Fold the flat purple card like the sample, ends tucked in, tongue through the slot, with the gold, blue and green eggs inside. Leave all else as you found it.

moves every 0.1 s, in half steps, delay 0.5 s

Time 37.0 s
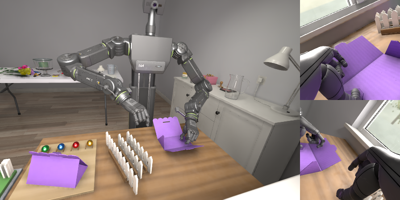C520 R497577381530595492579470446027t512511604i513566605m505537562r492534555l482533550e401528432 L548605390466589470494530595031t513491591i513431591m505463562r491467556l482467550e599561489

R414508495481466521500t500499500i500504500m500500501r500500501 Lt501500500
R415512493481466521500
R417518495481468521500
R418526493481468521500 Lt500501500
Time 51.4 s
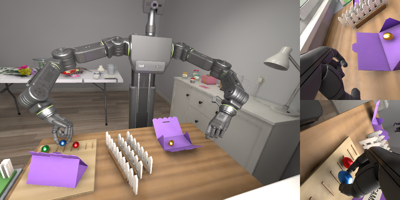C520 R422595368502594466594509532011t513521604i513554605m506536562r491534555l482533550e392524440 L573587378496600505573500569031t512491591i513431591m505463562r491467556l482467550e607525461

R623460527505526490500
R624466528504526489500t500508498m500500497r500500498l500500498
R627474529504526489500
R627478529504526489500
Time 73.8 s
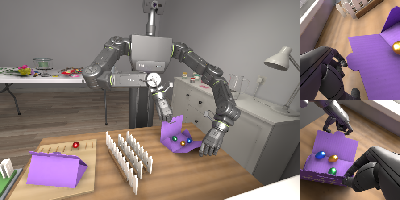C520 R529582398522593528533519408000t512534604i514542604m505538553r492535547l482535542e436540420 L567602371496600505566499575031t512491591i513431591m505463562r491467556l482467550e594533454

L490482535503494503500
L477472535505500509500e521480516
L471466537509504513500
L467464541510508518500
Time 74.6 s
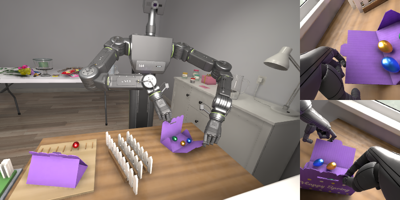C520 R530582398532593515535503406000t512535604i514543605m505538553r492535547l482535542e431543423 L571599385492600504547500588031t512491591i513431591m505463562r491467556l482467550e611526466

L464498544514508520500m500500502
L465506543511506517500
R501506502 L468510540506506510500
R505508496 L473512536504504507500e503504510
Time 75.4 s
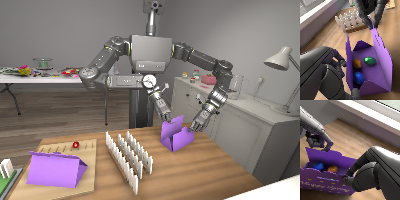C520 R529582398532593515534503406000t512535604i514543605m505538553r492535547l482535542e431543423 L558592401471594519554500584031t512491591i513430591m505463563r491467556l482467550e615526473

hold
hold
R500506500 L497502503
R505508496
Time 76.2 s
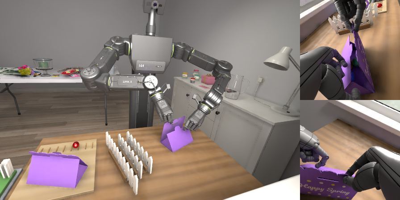C520 R531582396532593515535503406000t513536603i514543605m505538553r492535547l482535542e433543422 L554595406468593521556500583031t512491591i513430592m505463563r491467556l482467550e616527475

R510508487503500503500 L498502501
R511506488508500506500 L500502500
R512508487511500509500 L502502496i500501500
R514510486512500511500 L503504495
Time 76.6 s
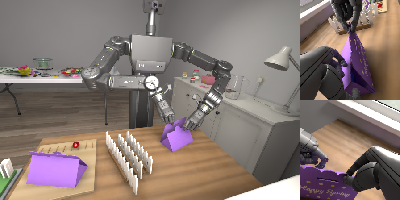C520 R533583394532593515534504406000t513536603i514544605m505538553r492535547l482535542e435542422 L554595406468593521556500583031t512491591i513430591m505463563r491467556l482467550e616527475

R512510487512500511500 L505506493
R511510488513500510500 L505506493
R511510488513500510500 L506506492
R509510489512500508500 L506506492
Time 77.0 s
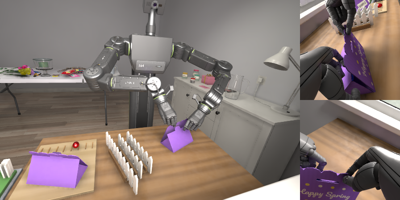C520 R534583392530594517534506406000t513536603i514544605m505538553r491536547l482535542e438542421 L554595406468593521556500583031t512491591i513430591m505463563r491467556l482467550e616527475

R506506495508500506500 L505504493
hold
hold
R498502501
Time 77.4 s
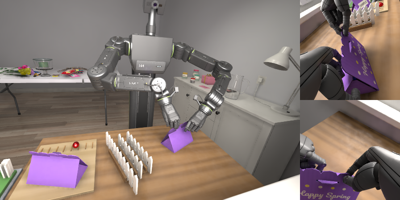C520 R537584389524594525534516407000t513536603i514544605m505538553r491536547l482535542e444540419 L555595404468593521556500583031t512491591i513431591m505463563r491467556l482467550e615528474

Li500499500
Rt504515494i503484492 Lt500502502i500497503
Rt502505498i501494498 L505494496t500507508i500491510
R498500501t500499500i500501500 L513488491t500511512i500487513
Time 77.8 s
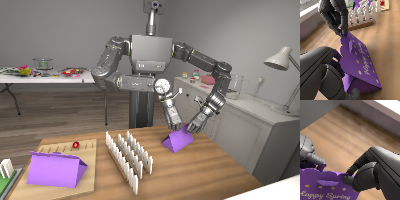C520 R538585387520593531533523408000t513536603i514544605m505538553r491536547l482535542e448539418 L556596403468592521556500583031t512491591i513431591m505463563r491467556l482467550e615529474

R498500501t500499500i500501500 L524474485t500517510i500484509
R500498500t500499500i500502500 L534460484t501513505
R500496500t501498500i500502500 L542446488t500508501
R502490499497500500500t500494500i499506500m500500501r500499501l500499501 L549436495t500503499
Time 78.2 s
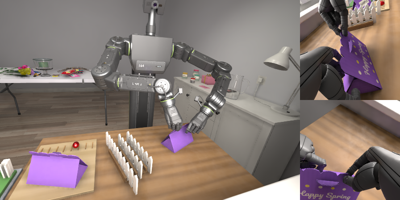C520 R538585387520593531533523408000t513536603i514544605m505538553r491536547l482535542e448539418 L556596403469593521556500583032t512491591i513430592m505463563r491467556l482467550e615528474

R505480496491500492500t501486501i499512500m500501503l500499503 L553428510
R505468493481500484500t500482501i499517500m500499505r500498505l501498504e480496498 L553428526
R486458493475500477500t500480501i499519500m500497505r500499504l501499505 L551438538e530462545
R465450496469500473500t500480500i500519500m500499505l500499502 L543452542
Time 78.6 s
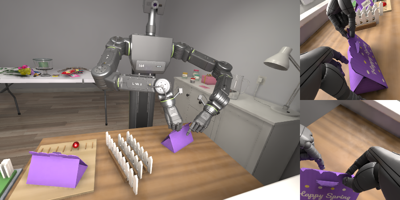C520 R538585387520593531533523408000t512534603i514546605m505538553r491536547l482535542e448539418 L560592401469593521556500583057t513508604i512412604m505463563r491467556l482467550e615527474

R449446499467500470500t500481500i500518500m500500504r500501503l500500501 L527472532
R445444500467500470500t500481499i500517499m500501503r500501503l500500501
R445446500467500470500t500485498i500514498m500500502
R449450499468500472500i500509498r500500502 L498498501
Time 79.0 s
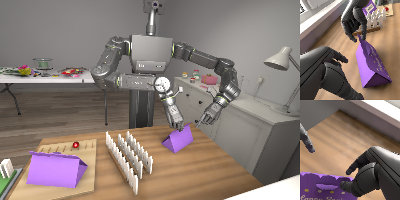C520 R539582386524594526534517407012t513522604i513557605m505538556r491535549l482534545e447538418 L570581401469593521556500583061t513511603i512411604m505463563r491467556l482467550e620522479

R464466501477500480500l500500501
Rt500498500r500499501l500500501
hold
Rl501500501
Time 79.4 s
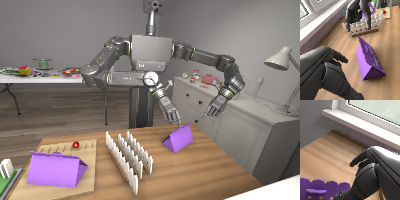C520 R533573385540591508534493406047t513499605i513580606m505537561r491535553l482533547e433539420 L576574407469593521556500583061t513511603i512411604m505463563r491467556l482467550e624517486

hold
hold
hold
hold
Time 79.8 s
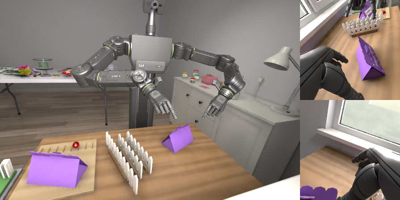C520 R526566384551586494532475409060t513490603i513589604m505536562r491535555l482533549e422541425 L576574407469593521556500583061t513511603i512411604m505463563r491467556l482467550e624517486

R498498501
hold
hold
hold
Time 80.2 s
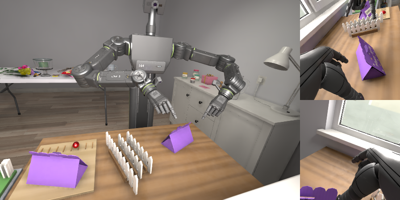C520 R526566384552586494532475409061t513489603i513589604m505536562r491534555l482533550e422541425 L576574407469593521556500583061t513511603i512411604m505463563r491467556l482467550e624517486

hold
hold
hold
hold
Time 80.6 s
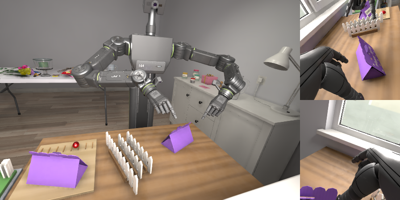C520 R526566384552586494532475409061t513489603i513589604m505536562r491534555l482533550e422541425 L576574407469593521556500583061t513511603i512411604m505463563r491467556l482467550e624517486

hold
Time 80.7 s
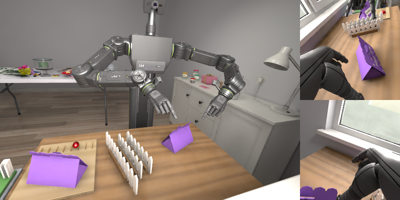C520 R526566384552586494532475409061t513489603i513589604m505536562r491534555l482533550e422541425 L576574407469593521556500583061t513511603i512411604m505463563r491467556l482467550e624517486

hold
hold
hold
hold
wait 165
done
